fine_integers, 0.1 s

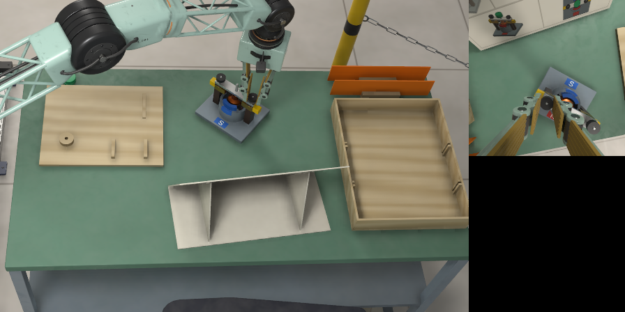R 1109 -57 142, 0 0 -100, -68 74 0, 25. Base. Camera 249 -1007 1740, 37 42 -83, 84 -53 10
110852,-5652,14184,11388,-29235,-31,2510,0,0,0

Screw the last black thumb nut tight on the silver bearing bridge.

110959,-5679,14189,5741,-30852,-37,1537,4,4,-1
